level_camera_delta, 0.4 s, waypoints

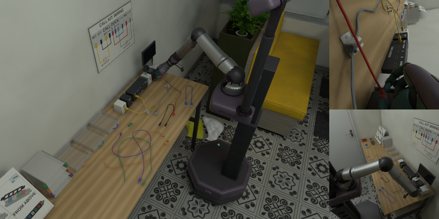R -56 1249 1586, -60 75 27, -46 -5 -88, 4, tips 17 33 107, 19 59 108, 6 45 63, -10 43 56, -22 42 51. Base. Camera 2112, 0 72 70, 100 0 0

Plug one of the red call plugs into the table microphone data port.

R496500501500498498496t501507497i501491495m500500500r499499501l501500500 B500500500
